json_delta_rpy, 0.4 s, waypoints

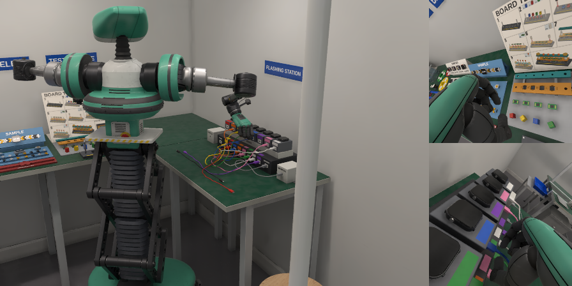R 312 -504 112, -2 -9 -100, -78 -63 7, 7, tips 17 31 106, 18 63 108, 7 43 74, -10 41 66, -21 39 60. L 375 360 247, -1 1 -100, -25 -97 0, 8, tips 18 -31 107, 18 -64 108, 6 -44 75, -10 -40 66, -21 -39 59. Base. Camera -1654 -577 763, 94 11 -32, 12 -99 0

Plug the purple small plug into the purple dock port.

{"right": {"position": {"x": -16.9, "y": 28.2, "z": 22.1}, "rotation": {"roll": 0.4, "pitch": 0.2, "yaw": 7.5}, "thumb": {"thumb_x": 0.0, "thumb_y": 0.1, "thumb_z": 0.0}, "index": {"index_x": -0.1, "index_y": 0.3, "index_z": -0.2}, "middle": {"middle_x": 0.0, "middle_y": 0.1, "middle_z": 0.2}, "little": {"little_x": 0.6, "little_y": 0.1, "little_z": -0.6}}, "left": {"position": {"x": -0.1, "y": 0.0, "z": 0.0}, "thumb": {"thumb_x": 0.0, "thumb_y": 0.1, "thumb_z": 0.0}, "index": {"index_x": 0.0, "index_y": 0.3, "index_z": 0.0}, "middle": {"middle_x": 0.0, "middle_y": -0.2, "middle_z": 0.1}, "ring": {"ring_x": -0.1, "ring_y": 0.0, "ring_z": -0.4}, "little": {"little_x": -0.4, "little_y": 0.1, "little_z": -0.1}}}
